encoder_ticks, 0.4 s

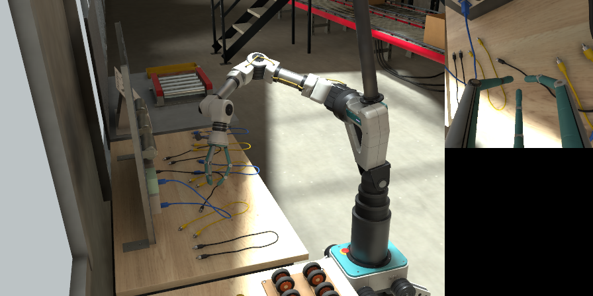R joints 127 39 -123 91 -63 47 -14, 678 -53 62, 27 38 -88, -52 -72 -47, 30, tips 0 -21 199, 19 11 199, -18 11 200. Torso joints 210. Base. Camera 963 1562 986, -18 -88 -43, -97 23 -7
3488,2494,647,3085,1330,2586,1886,30,0,-21,199,19,11,199,-18,11,200,210,0,0,2048

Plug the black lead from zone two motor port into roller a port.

3399,2529,726,3045,1384,2528,1724,14,0,-13,199,12,7,199,-9,5,200,210,0,0,2048
